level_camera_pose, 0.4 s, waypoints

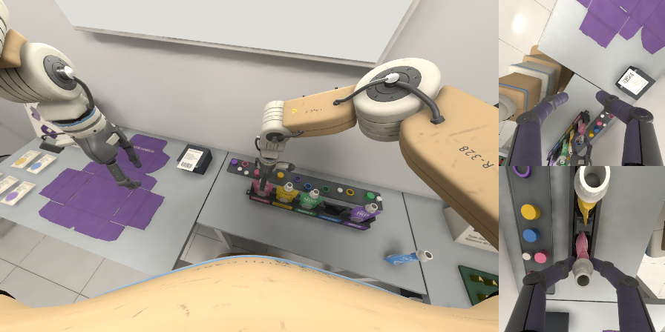R 56 561 314, -3 100 -1, -25 -2 -97, 15, tips 0 -15 146, 0 17 146. L -276 344 219, 0 100 0, -32 0 95, 40, tips 0 29 146, 0 -28 146. Base. Head 0 55. Camera 684, 0 82 57, 100 0 0
R514640328497600499475498403015t500500500i500500500 L431586305500600500468500595040t500500500i500500500 B500500500 E500500

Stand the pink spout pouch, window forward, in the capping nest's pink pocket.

R514640328497600499476498403027t500490500i500509500 Lt500501500i500499500
